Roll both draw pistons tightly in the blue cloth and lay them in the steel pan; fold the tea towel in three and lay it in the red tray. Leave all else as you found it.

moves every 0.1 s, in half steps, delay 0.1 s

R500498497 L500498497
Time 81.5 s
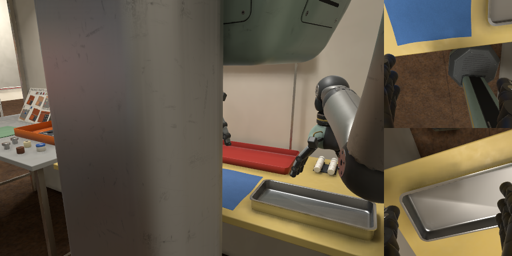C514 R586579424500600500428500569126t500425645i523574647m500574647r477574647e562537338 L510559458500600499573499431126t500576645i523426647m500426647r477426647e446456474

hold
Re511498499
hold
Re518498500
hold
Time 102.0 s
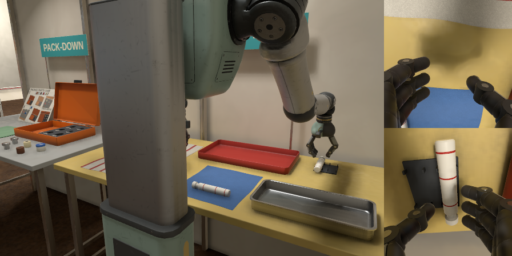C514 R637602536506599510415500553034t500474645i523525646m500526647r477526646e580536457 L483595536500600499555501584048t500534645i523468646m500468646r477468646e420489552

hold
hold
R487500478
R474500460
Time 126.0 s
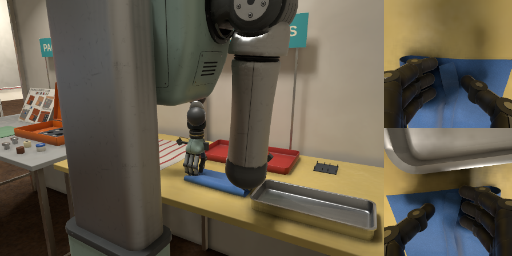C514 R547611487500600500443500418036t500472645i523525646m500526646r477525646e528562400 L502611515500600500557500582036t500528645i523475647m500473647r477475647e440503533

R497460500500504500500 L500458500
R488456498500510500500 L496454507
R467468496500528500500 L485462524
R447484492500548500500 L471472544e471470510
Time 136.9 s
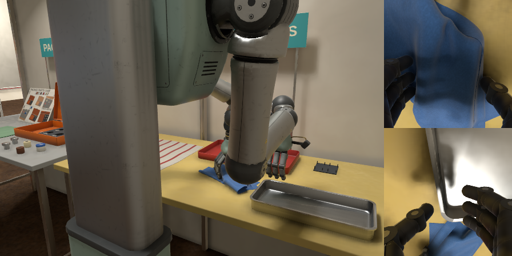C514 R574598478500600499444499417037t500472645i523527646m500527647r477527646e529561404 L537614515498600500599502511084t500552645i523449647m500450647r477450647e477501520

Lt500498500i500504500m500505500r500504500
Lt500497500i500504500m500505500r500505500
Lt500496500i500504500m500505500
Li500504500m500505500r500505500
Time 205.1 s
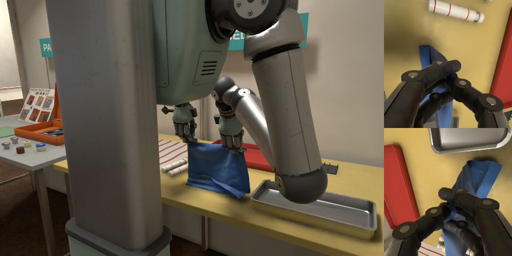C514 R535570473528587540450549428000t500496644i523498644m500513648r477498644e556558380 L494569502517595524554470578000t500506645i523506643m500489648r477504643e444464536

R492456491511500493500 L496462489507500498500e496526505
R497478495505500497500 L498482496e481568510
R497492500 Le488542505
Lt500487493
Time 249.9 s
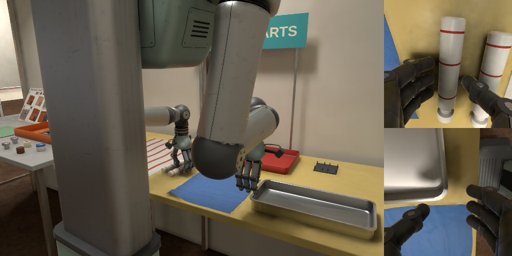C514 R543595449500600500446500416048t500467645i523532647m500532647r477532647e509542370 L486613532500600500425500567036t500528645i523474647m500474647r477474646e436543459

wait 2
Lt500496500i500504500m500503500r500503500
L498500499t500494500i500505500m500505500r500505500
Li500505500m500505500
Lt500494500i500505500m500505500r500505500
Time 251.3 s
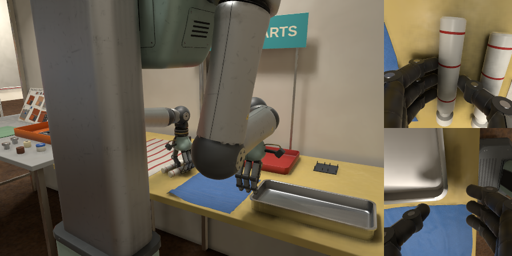C514 R543595449500600500446500416048t500467645i523532647m500532647r477532647e509542370 L486614532500600500425500567022t500520645i523480647m500480646r477480646e435543459

L501474498r500508498
L506456490i500509497
L509444477500502500500
L518444457500514500500
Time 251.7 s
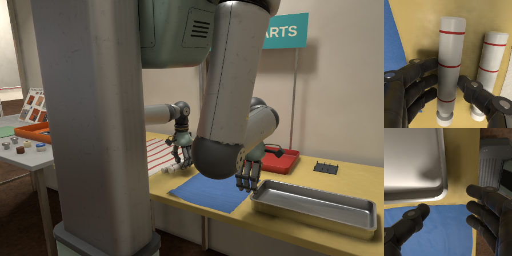C514 R543595450500600500446500416048t500467645i523532647m500532647r477532647e509542370 L487605530500600500426500567022t500520645i523480647m500480646r477480646e436543455

L526456441500530500500
L531476432500546500500
L531492432500560500500e490502471
L531498432500566500500
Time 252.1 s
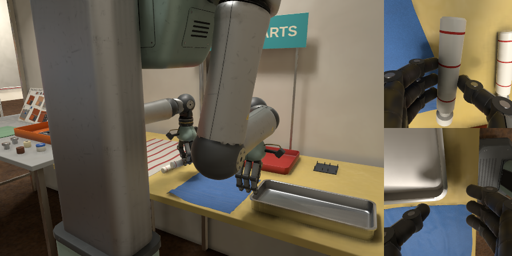C514 R543595449500600500446500416048t500467645i523532647m500532647r477532647e509542370 L493600516500600500451500587022t500520645i523481647m500480646r477480646e436544448

L530498431500566500500
L530498431498566499500
L533498431498568499500
L533498431500568500500
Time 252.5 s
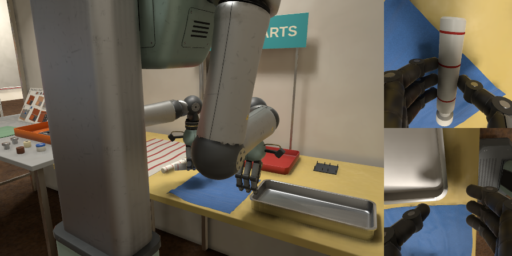C514 R543595449500600500446500416048t500467645i523532647m500532647r477532647e509542370 L500600501500600500500500600022t500520645i523481647m500480646r477480646e435544443

L530498431500564500500
L528502432498562499500
L530508434498558499500
L529526438500540500500
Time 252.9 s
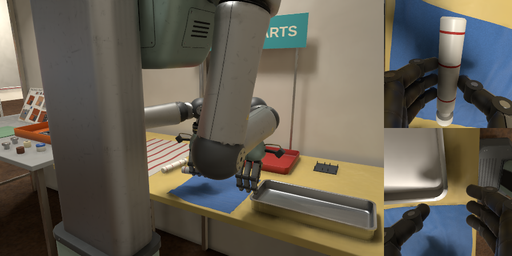C514 R543595449500600500446500416048t500467645i523532647m500532647r477532647e509542370 L507601487500600500545500589022t500520645i523481647m500480646r477480646e434544441

L524544447500520500500
L513550466
L503542487
L500530497498500499500
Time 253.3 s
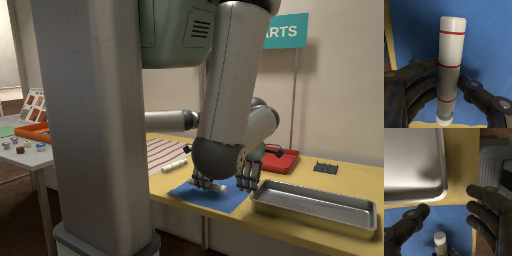C514 R544595449500600500446500416048t500467645i523532647m500532647r477532647e509542370 L510610479500600501554500584022t500520645i523481647m500480646r477480646e431544448

L498520499
L498510499
hold
hold
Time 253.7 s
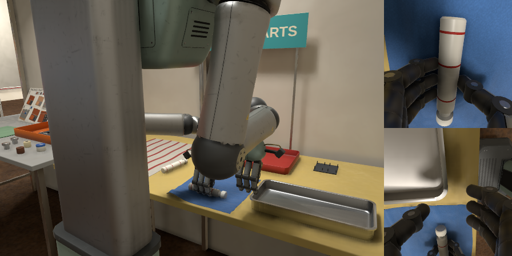C514 R543595449500600500446500416048t500467645i523532647m500532647r477532647e509542370 L510613479500600500554500584022t500520645i523481647m500480646r477480646e430544450

hold
Lt500493498i500504499m500504499r500504499
L498496499t500499500i500501500m500501500r500501500
Lt500501500i500499500m500499500r500499500
L500494497
L498490499t500500499i500499500m500499500r500499500
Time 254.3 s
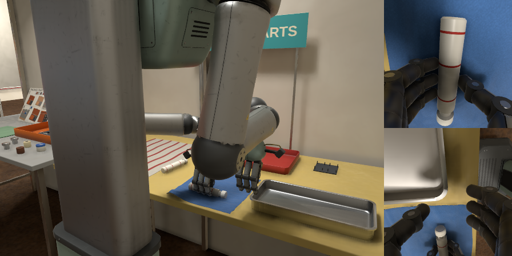C514 R543595449500600500446500416048t500467645i523532647m500532647r477532647e509542370 L510613479500600500554500584024t500522646i523480647m500480647r477480647e430544450

L499482502t500501500i500498500m500498500r500498500
L498464506t500505500i500495500m500495500r500495500
L490448515500498500500m500496500r500496500
L476448540500486500500
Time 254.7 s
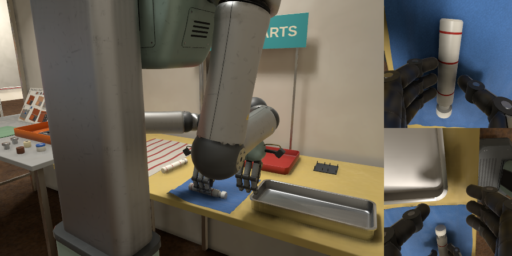C514 R543595449500600500446500416048t500467645i523532647m500532647r477532647e509542370 L510609480500600500554500584028t500523645i523477647m500477647r477477647e431544446

L464460564500470500500
L457476582500452500500
L453492586500440503500
L452498588500434503500
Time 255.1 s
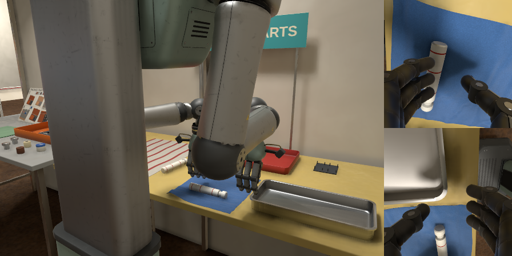C514 R544595449500600500446500416048t500467645i523532647m500532647r477532647e509542370 L504600492501600499535500594034t500527645i523474647m500475647r477475647e435543440

L454498589502432501500
L452498588502432501500
L453498586502432501500
L452500588502432501500
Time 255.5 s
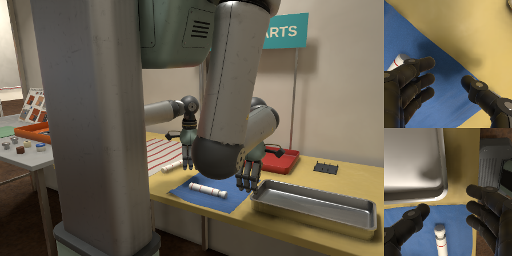C514 R543595449500600500446500416048t500467645i523532647m500532647r477532647e509542370 L493600512500600499485501599034t500527645i523474647m500475647r477475647e437544445

L455500588503434500500
L452500591503434500500
L456500583502442501500
L462502570502460501500
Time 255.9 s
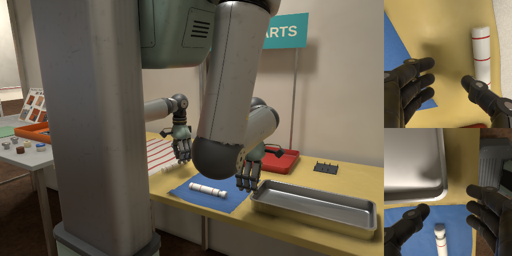C514 R543595449500600500446500416048t500467645i523532647m500532647r477532647e509542370 L482601534500600500435501576034t500527645i523474647m500475647r477475647e438543458

L471506549502480501500
L484504525
hold
hold
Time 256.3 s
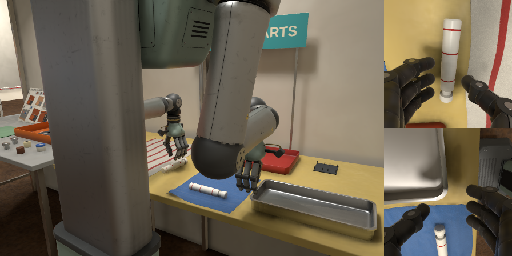C514 R543595450500600500446500416048t500467645i523532647m500532647r477532647e509542370 L477602543500600500424500565034t500527645i523474647m500475647r477475647e438542462

L500498497500500500500
hold
L501500498
L501512498
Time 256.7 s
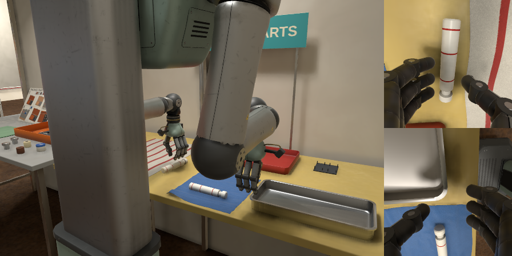C514 R543595449500600500446500416048t500467645i523532647m500532647r477532647e509542370 L477602543500600500424500565034t500527645i523474647m500475647r477475647e438542463

L500526500
L500534500
L501536498
L500536497
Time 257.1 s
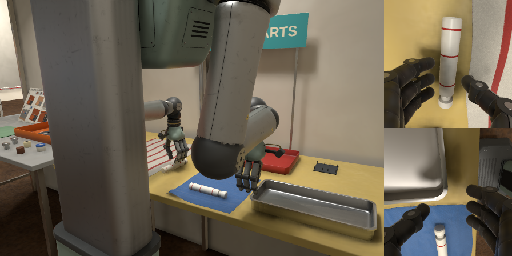C514 R543595449500600500446500416048t500467645i523532647m500532647r477532647e509542370 L477608544500600500424500566034t500527645i523474647m500475647r477475647e437542464

L500530497
L500516497
hold
hold
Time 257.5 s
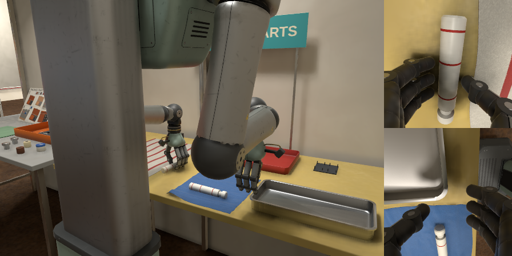C514 R543595449500600500446500416048t500467645i523532647m500532647r477532647e509542370 L477613543500600500424500566034t500527645i523474647m500475647r477475647e436542465

hold
Lt500496500i500504500m500504500r500504500
L498500499t500494500i500506500m500505500r500505500
Lm500505500r500505500
Lt500494500i500506500m500505500r500505500
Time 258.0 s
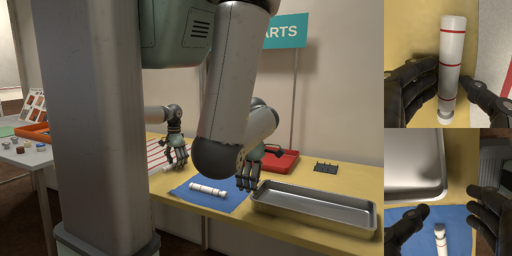C514 R543595449500600500446500416048t500467645i523532647m500532647r477532647e509542370 L477614543500600500424500566027t500523645i523478647m500478647r477478647e436542465

L501498498t500494500i500506500m500505500r500505500
Lt500498500i500501500m500501500r500501500
Lt500493497i500503498m500503498r500503498
Lt500487495i500506498m500506498r500505498
Lt500483493i500508497m500508497r500508497
Lt500485494
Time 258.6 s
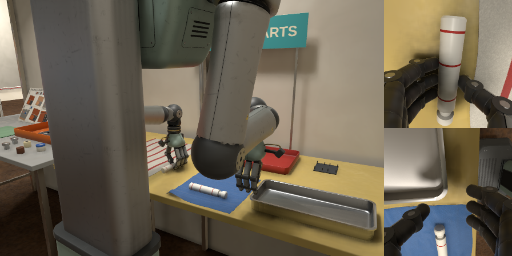C514 R543595449500600500446500416048t500467645i523532647m500532647r477532647e509542370 L477614543500600500424500566022t500521645i523481647m500481647r477481646e436542465

Lt500485494i500509497m500509497
L498486499
L500472497
L506456490
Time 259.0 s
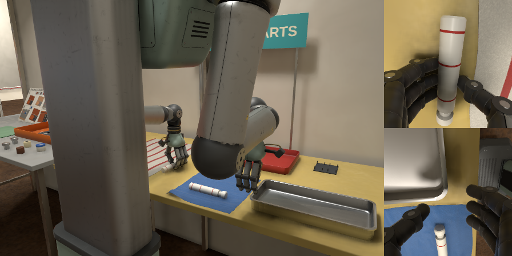C514 R543595450500600500446500416048t500467645i523532647m500532647r477532647e509542370 L477612544500600500424500565021t500520645i523481647m500481646r477481646e436542465

L515444479500502500500
L529446459500514500500
L542456444500530500500
L548476434500548500500
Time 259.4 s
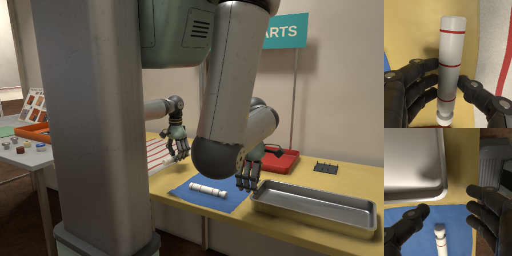C514 R543595450500600500446500416048t500467645i523532647m500532647r477532647e509542370 L482601537500600500430500571021t500520645i523481647m500481646r477481646e439543458

L552490432500560500500
L552498429500566500500
L554498427498568499500e501502474
L554498427498566499500e501502477
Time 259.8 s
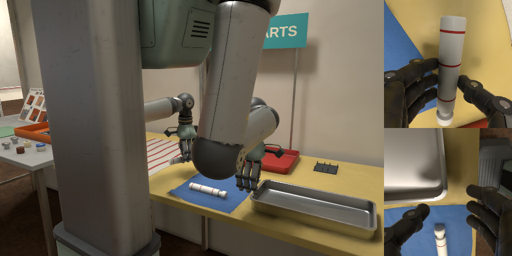C514 R543595449500600500446500416048t500467645i523532647m500532647r477532647e509542370 L493600523500600500467500595021t500520645i523481647m500481646r477481646e439543452

L554498427500568500500e507500482
L552498429500568500500
L552500429498566499500
L554502427498564499500
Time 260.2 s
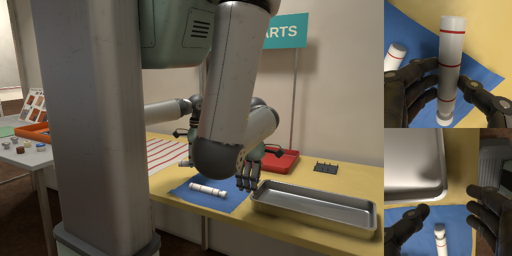C514 R543595449500600500446500416048t500467645i523532647m500532647r477532647e509542370 L503600509499600501511499599021t500520645i523481647m500481646r477481646e440543449

L551508433498558499500
L546526439498540499500
L537544450500520500500
L520548470500508500500
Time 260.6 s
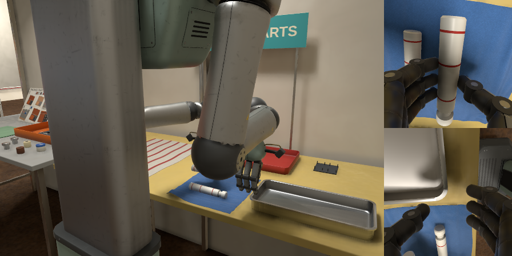C514 R544595449500600500446500416048t500467645i523532647m500532647r477532647e509542370 L516604493500600500552500586021t500520645i523481647m500481646r477481646e441543452

L508542488
L500530497
L498518499
L498508499
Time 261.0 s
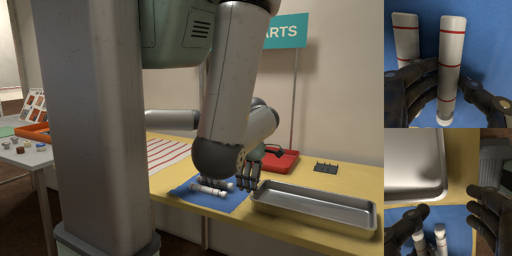C514 R543595450500600500446500416048t500467645i523532647m500532647r477532647e509542370 L518613491499600500554500584021t500520645i523481647m500481646r477481646e440543456

L498500499
hold
hold
R494500500 Lt500489496i500507498m500506498r500506498
R487504502 Lt500496499i500502500m500502500r500502500
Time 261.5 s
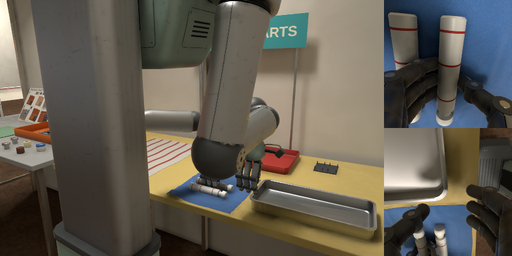C514 R543595449500600500446500416048t500467645i523532647m500532647r477532647e510542370 L518613491500600500554500584021t500520645i523481647m500481646r477481646e440543457

R481506504 L501496498t500501500i500499500m500499500r500499500
R478508505 L501494498
R475508505 L498490499t500501500i500499500m500499500r500499500
R474508506 L497484497m500499500r500499500
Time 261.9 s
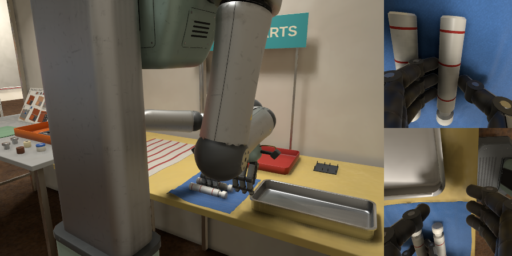C514 R540597450500600500446500416048t500467645i523532647m500532647r477532647e511542369 L518613491500600500553500584025t500522645i523479647m500479647r477479647e440543456

R475508505 L491468498t500503500i500497500m500497500r500497500
R475510505 L481458497t500505500i500496500m500496500r500496500
R474510506 L456460497
R474510506502498501500 L428470492
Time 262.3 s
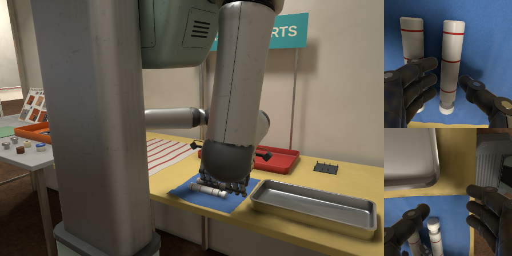C514 R534599452500600500446500416048t500467645i523532647m500532647r477532647e515542368 L515606491500600500554500584031t500525645i523476647m500476647r477476647e439543448

R475512505 L409488483
R476514503 L404500477
R482516503 L401508474
R485518503 L406508475
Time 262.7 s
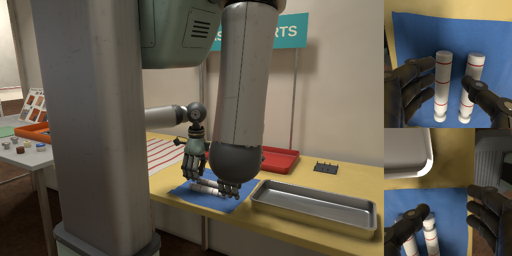C514 R529602453500600500447500415048t500467645i523532647m500532647r477532647e518543367 L499603488500600500554500584034t500527645i523475647m500475647r477475647e430543438

R487516502 L423508479
R492512501 L448506485
R496506499 L472502492
L490500497
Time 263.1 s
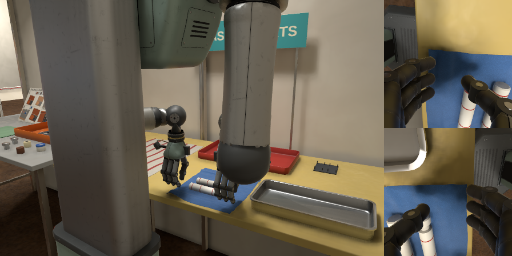C514 R527605454500600500447500415048t500467645i523532647m500532647r477532647e521543367 L482605483500600500554500584034t500527645i523475647m500475647r477475647e419541429

hold
hold
R498506499 L500506500t500501500i500499500m500499500r500499500
R500512497 L500512500t500504500i500495500m500495500r500495500
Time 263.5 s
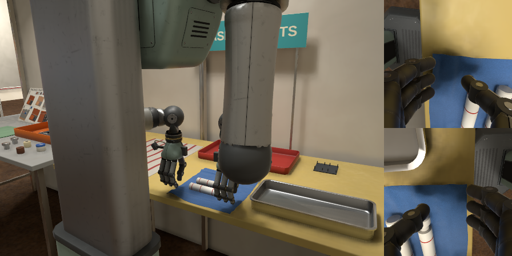C514 R527606454500600500447500415048t500467645i523532647m500532647r477532647e522543367 L481605483500600500554500584034t500527645i523475647m500475647r477475647e418541429

R501514498 L500514500t500507500i500493500m500493500r500493500
R503514497 L500514500
R500508497
hold
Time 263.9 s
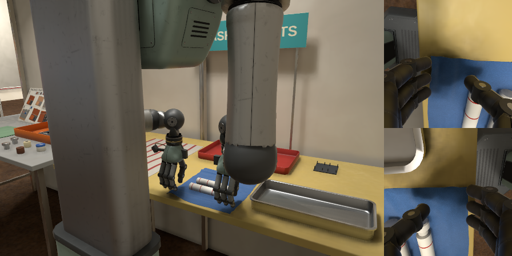C514 R527609454500600500447500415048t500467645i523532647m500532647r477532647e524543367 L481608483500600500554500584045t500532645i523469647m500469647r477469647e416542432

hold
R500500497
L498502499
R500512500 L498512499
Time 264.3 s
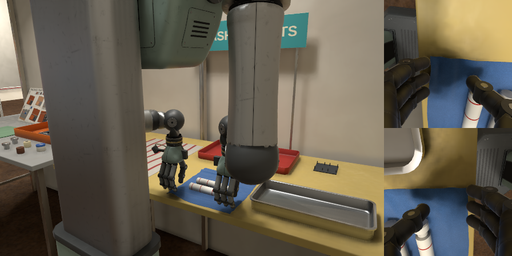C514 R527609454500600500447500415048t500467645i523532647m500532647r477532647e524543367 L481609483500600500554500584048t500534645i523468647m500468647r477468647e415542432

R498524499 L498522499
R500528497 L498528499
R501526498 L498528499
R498516499 L498516499
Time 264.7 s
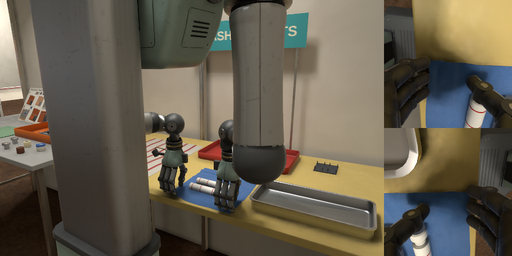C514 R527614454500600500447500415048t500467645i523532647m500532647r477532647e529543368 L481614483499600500554500584048t500534645i523468647m500468647r477468647e411542439

hold
R500504497 L498504496t500501500
Li500499500
Rt500502500i500498500m500498500r500499500 Lt500498500i500502500m500502500r500502500
